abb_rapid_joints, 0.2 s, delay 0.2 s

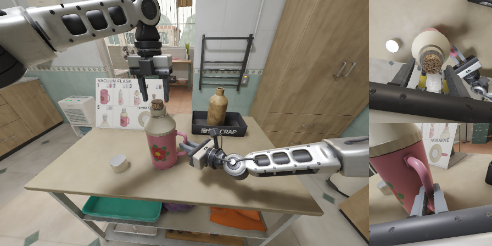R joints 88 31 -119 110 -35 -31 -57, 490 49 104, 59 78 -21, 80 -61 0, 13. L joints 118 27 -96 74 112 -103 -132, 494 142 296, 0 -1 -100, -1 -100 1, 59. Torso joints 352. Base. Head 6 33. Camera 129 10 445, 83 9 -55, 11 -99 0
T_ROB_R: MoveAbsJ [87.7,31.2,-118.6,109.7,-35.3,-31.2,-57.3], vmax, fine, tool0;
T_ROB_R: g_MoveTo 13.2;
T_ROB_L: MoveAbsJ [117.6,26.7,-95.6,73.7,112.1,-103.1,-132.0], vmax, fine, tool0;
T_ROB_L: g_MoveTo 59.5;
Set_torso [351.5];
Set_base [0.0,0.0,0.0];
Set_head [6.1,33.2];

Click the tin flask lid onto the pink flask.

T_ROB_R: MoveAbsJ [87.6,31.4,-118.4,109.8,-35.7,-31.3,-57.3], vmax, fine, tool0;
T_ROB_R: g_MoveTo 0.0;
T_ROB_L: MoveAbsJ [121.5,39.3,-96.3,82.0,112.8,-106.7,-135.6], vmax, fine, tool0;
T_ROB_L: g_MoveTo 85.5;
Set_torso [350.3];
